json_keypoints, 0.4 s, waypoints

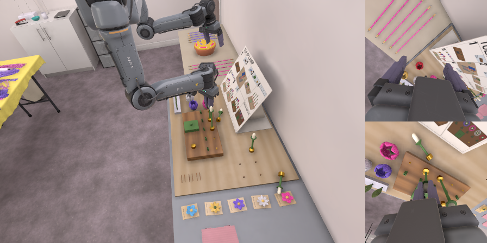R 320 -98 159, 0 0 -100, 63 -77 0, 13. L 423 281 297, 17 1 -99, 61 -78 10, 94. Base. Camera 214 -925 928, -4 69 -72, 99 -8 -13
{"right": {"points": [320.2, -97.4, 279.3, 309.9, -84.9, 159.3, 330.5, -110.1, 159.4]}, "left": {"points": [402.8, 279.2, 414.8, 458.3, 236.0, 302.0, 388.2, 325.3, 291.0]}, "base": [0.0, 0.0, 0.000]}

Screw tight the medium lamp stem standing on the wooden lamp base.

{"right": {"points": [320.7, -98.3, 278.4, 321.0, -88.3, 158.4, 320.3, -108.3, 158.4]}, "left": {"points": [402.9, 279.1, 414.7, 458.4, 235.9, 302.0, 388.3, 325.1, 290.9]}, "base": [0.0, -0.1, 0.000]}
